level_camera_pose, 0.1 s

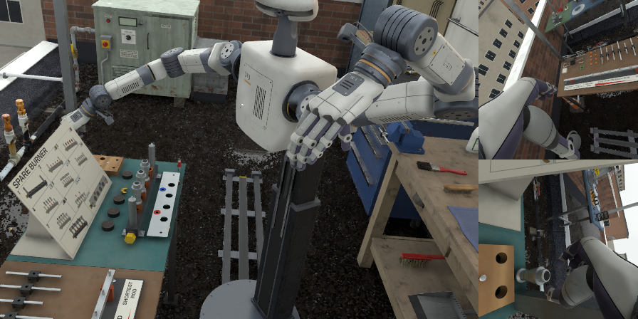R -585 869 1479, -31 92 26, -65 0 -76, 24, tips 15 20 124, 15 74 125, 6 44 74, -10 40 66, -22 39 60. L 171 337 613, 0 100 0, 87 0 49, 96, tips 15 12 123, 21 -106 124, 4 -106 125, -13 -107 122, -28 -104 102. Base. Camera 1832, 5 52 86, 99 -10 0
R354717620469592526435500424024t500500500i500500500m500500500r500500500l500500500 L543584403500600500587500549096t500500500i500500500m500500500r500500500l500500500 B500500500

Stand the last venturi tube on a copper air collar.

R354719620469591526435500424021t500503500i500498500
